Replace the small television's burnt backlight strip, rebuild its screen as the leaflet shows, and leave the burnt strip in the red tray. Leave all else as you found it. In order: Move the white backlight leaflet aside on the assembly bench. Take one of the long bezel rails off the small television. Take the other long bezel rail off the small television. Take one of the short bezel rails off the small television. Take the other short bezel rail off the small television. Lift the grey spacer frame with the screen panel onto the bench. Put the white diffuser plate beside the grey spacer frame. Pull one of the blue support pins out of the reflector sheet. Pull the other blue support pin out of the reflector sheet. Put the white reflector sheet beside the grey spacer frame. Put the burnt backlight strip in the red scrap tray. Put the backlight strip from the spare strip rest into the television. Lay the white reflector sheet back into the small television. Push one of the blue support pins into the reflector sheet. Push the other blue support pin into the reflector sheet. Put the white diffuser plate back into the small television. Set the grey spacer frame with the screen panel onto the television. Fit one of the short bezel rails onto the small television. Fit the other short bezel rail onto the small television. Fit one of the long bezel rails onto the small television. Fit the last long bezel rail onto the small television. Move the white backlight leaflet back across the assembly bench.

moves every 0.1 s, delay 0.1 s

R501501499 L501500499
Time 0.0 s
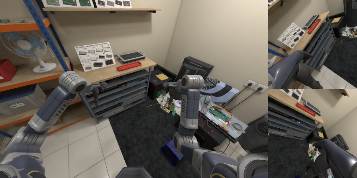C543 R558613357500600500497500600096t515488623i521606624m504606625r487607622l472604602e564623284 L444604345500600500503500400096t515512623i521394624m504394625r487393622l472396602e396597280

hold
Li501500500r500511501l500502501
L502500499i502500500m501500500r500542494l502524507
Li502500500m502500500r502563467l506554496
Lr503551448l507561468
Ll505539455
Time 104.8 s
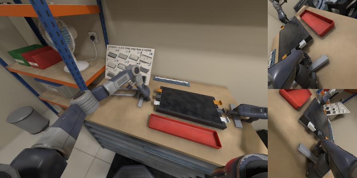C543 R654625320515596522415501553028t516518607i516578609m506544574r490540566l479539559e620584242 L511625357481598509409479535020t516478607i517429608m507456574r490460566l479461559e443579312

R499467498 L500468498
R499469499e505482503 L499470498
R498477499i500499500e504484501 L499478499
R499486499e502490502 L499487499
R499494499 L499495499
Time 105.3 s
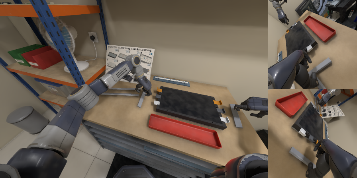C543 R654611320515596522415501553027t516518607i516576608m506544574r490540566l479539559e622577242 L511610357481598509409479535020t516478607i517429608m507456574r490460566l479461559e444572314

R499499499 L499499499
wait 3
Li500499501m500500501
Lt501504506i500494508m499500508
Lt502515515i501482516m498492528
Lt500526517i504472515m499466546
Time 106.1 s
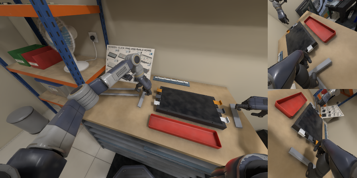C543 R654610320515596522415501553026t516518607i516575608m506544574r490540566l479539559e622577242 L511609357481598509409479535022t517478608i516426611m506457576r490460566l479461559e444571314

Lt499528510i505475507m500443541
Lt499519502i506487500m501453522
Lt498509498i504495499m502471503
Lt498504499m501487499
hold
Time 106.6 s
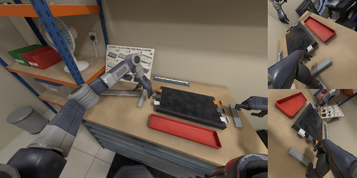C543 R654610320515596522415501553026t516518607i516575608m506544574r490540566l479539559e622577242 L511609357481598509409479535096t517511624i523396625m506402626r490460566l479461559e444571314

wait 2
Ri500500501
Rt501497506i500505508m500501507
Rt502488514i501516515m499510530
Rt498479516i503526514m499538547
Rt498475510i506523507m500559540
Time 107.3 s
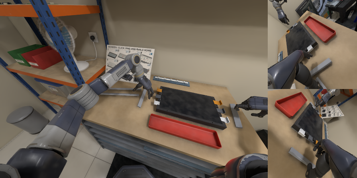C543 R654610320515596522415501553034t517514613i516583617m506544585r490540566l479539559e622577242 L511609357481598509409479535096t515512623i524394624m506394625r490460566l479461559e444571314

Rt499483503i506512501m501552520
Rt500491499i505503500
Rm501510500
Rt499498500
Rm500501500
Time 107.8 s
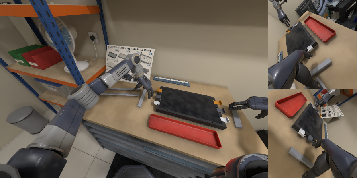C543 R654610320515596523415501553096t516489623i524606624m506605626r490540566l479539559e622577242 L511609357481598509409479535096t515512623i524394624m506394625r490460566l479461559e444571314

Rt500499500
hold
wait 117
R498497499 L500498499
R498494499t500509502i500496501m500496500 L501495499t500491501i500507501m500505500
R496494500500499501500t500517502i500488501m500488500 L503494499500499498500t500484501i500515501m500512500
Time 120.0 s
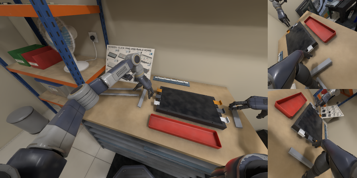C543 R654609320515596522415501553096t515488623i524605624m506606626r490540566l479539559e622576242 L511609357481598509409479535096t515512623i524394624m506394625r490460566l479461559e444571314

R494495501499499502500i500487501 L506495500499498497500t500485501i500514501m500512500
R492497502499499503500t500511500i500489500m500489500 L508497500499498496500t500487500i500511500m500512500
R491499502499498503500t500509500i500490500m500489500 L509499500500498495500t500487500i500511500m500512500
R491500502499498503500t500510500i500490500m500489500 L509500500500498495500t500486500i500511500m500512500
R491499502499499503500t500511500i500490500m500488500 L509500500499498495500t500487500i500511500m500512500
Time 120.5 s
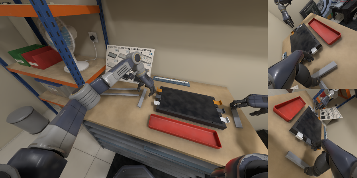C543 R650607321510597521414498551064t515508625i524586626m506588626r490540566l479539559e623576244 L516607358487599508407485532059t515489624i523416626m506414625r490460566l479461559e445571314

R491499501499499503500t500510500i500489500m500488500 L509500500499499495500t500490500i500512500m500512500
R491500502500499503500t500509500i500488500m500488500 L509500500500499496500t500491500i500512500m500512500
R491500502500499503500t500509500i500487500m500487500 L509500500500498496500t500491500i500513500m500512500
R490500502499498502500t500510500i500487500m500487500 L509500500500498495500t500491500i500506500m500511500e502499500
R490500502499498502500t500510499i500493499m500494499 L509500500500498495500t500497500i500506500m500505500
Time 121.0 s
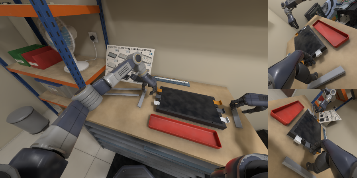C543 R646607323504598520413494549030t515523625i524568626m506569626r490540566l479539559e622576245 L522606358495600506405494530025t515473624i524434626m506432625r490460566l479461559e447572313

R491500501499499503500t500505499i500495499m500495499 L508499501500498495500t500496500m500504500
R492499501499499503500i500497499 L509500500499498495500t501494498i500505499m500503499
R492499502499499503500t500508498i499494499m500495499r500500499l500500499 L510500500500498495500t500498500i500501500m500502500
R491500502499499503500t500501500i499500500m500499500r500500501l501500500 L510500500500498495500
R490500502499498503500t501510497i499496499m500496498r500500499l500500499 L509500500500498495500i500499500
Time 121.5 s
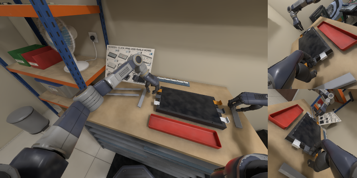C543 R641607324499598518412490547011t515533623i523559625m506561625r490540565l478539559e622577248 L528606359504600506403502526014t515467624i524439625m506438625r490460566l479461559e448573313

R491499502499498502500t500498501i501503501m500501501r500500501l500500501 L509500500500498495500
R491499502499499502500 L509500500500498495500
R491500502499499503500t499495502 L509500500500498496500
R491500502499499503500 L509500500500498496500
R492502501499499503500 L508502500500498496500
